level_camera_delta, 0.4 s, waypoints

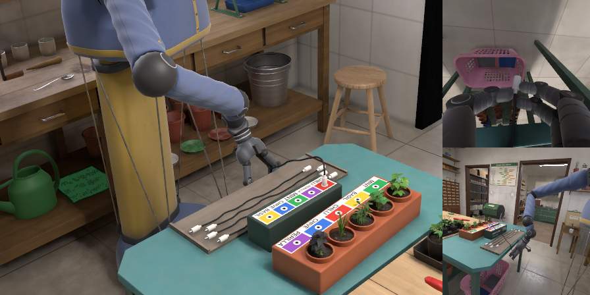R 78 1169 1873, 39 88 -27, 73 -12 68, 5, tips 0 -17 158, 15 14 160, -15 9 160. Base. Camera 1878, -3 47 88, 100 7 0

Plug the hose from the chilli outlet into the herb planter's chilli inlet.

R500500500500500500496t500501500i500499499m500496500 B500500500
